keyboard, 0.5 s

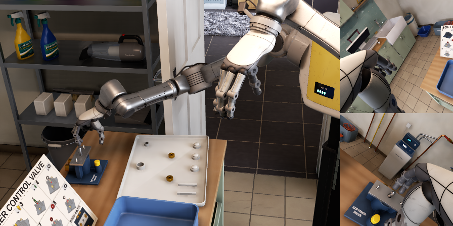R -352 940 1452, -1 100 0, -99 -1 14, 65, tips 12 10 134, 26 91 136, 7 91 135, -11 44 70. L 122 470 867, 0 100 0, 70 0 71, 104, tips 9 10 133, 25 -112 135, 7 -113 135, -11 -113 131. Base. Camera 1096, -3 50 87, 100 5 0

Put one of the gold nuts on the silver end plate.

R> d112 r1 s26 q2 x1 index 0 -1 0 ring 0 0 1
